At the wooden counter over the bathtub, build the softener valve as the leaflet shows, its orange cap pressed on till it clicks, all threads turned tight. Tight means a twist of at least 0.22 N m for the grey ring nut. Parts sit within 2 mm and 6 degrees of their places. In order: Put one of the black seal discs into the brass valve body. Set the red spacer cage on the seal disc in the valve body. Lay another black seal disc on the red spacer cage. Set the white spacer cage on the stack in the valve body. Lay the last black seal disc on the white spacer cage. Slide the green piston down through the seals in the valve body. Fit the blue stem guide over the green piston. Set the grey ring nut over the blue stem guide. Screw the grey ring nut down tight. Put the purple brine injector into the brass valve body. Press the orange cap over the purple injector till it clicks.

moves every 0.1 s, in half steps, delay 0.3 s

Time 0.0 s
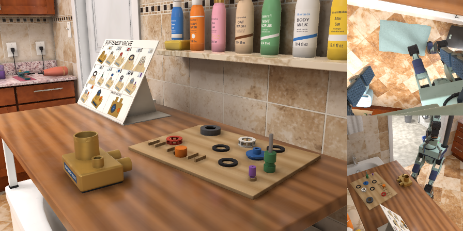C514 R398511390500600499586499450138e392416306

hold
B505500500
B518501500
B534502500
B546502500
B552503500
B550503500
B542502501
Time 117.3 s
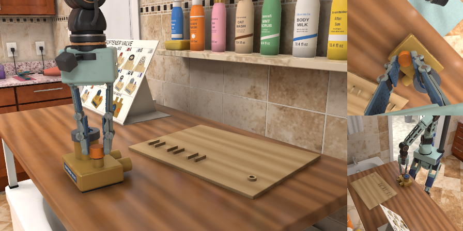C514 R459554406500600500400500497028e403427368

R500512500
R499512503
hold
hold
R501506502
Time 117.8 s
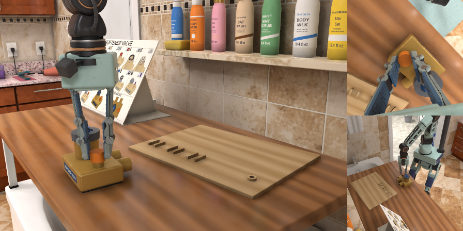C514 R459556406500600500400500497028e403428369

R501500502
R501496502
R501494502
hold
hold
R501494502500500500516
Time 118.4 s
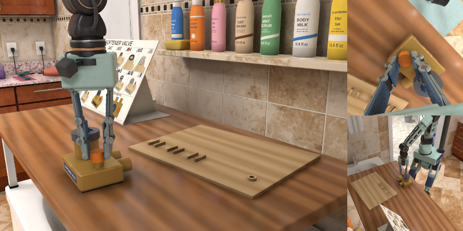C514 R459556406500600500400500497028e403428369

hold
hold
hold
hold
hold
hold
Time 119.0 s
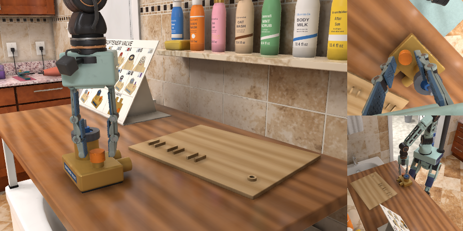C514 R459555406500600500400500497044e403427369

hold
hold
hold
R499500498
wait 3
R500484500
R499466498
R497442499
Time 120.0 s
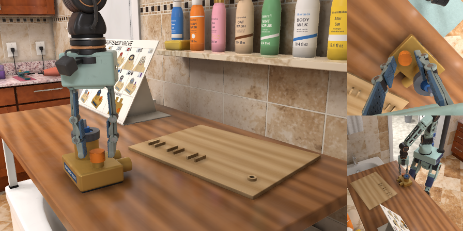C514 R459555406500600500400500497044e403427368

R498424497
R491414489
R480414480
R470418472
R464430466
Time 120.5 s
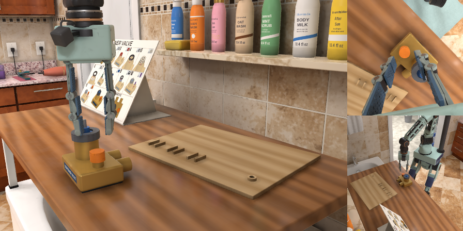C514 R458538405500600500400500497044e402421355

R469456470
R478476476
R487488487
hold
hold
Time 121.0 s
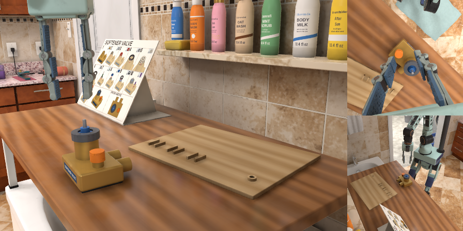C514 R450523398501600501400501497044e414416325

hold
hold
hold
hold
hold
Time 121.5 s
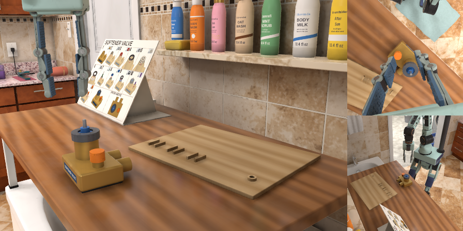C514 R449522397500600500400500497044e415416324

hold
hold
hold
hold
hold
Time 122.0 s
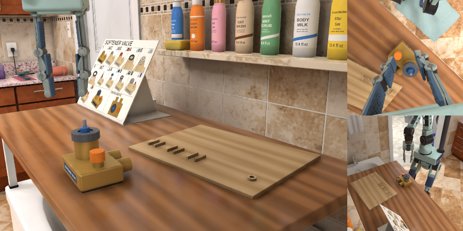C514 R449522397500600500400500497044e415416324

hold
hold
hold
hold
hold
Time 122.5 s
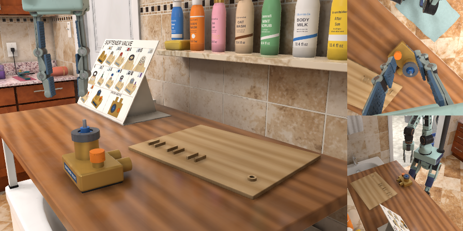C514 R449522397500600500400500497044e415416324

done
